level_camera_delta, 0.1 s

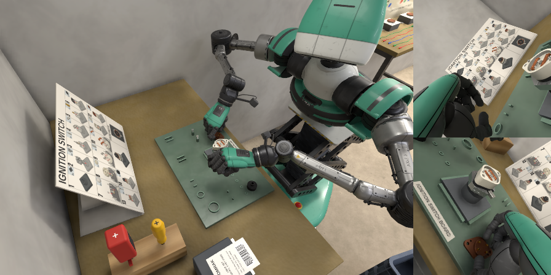R 41 729 673, -6 100 5, -59 0 -81, 18, tips 17 24 106, 17 70 108, 7 44 74, -10 40 66, -21 39 59. L 28 656 446, -59 79 -18, 81 57 -14, 3, tips 18 -34 107, 18 -60 108, 6 -43 74, -10 -40 66, -21 -39 60. Base. Camera 745, 0 74 67, 100 0 0

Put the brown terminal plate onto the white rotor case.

R500500500500500500498t500502500i500497500m500499500r500500500l500500500 L500500500500500500501t500500500i500500500m500500500r499500499l500500499
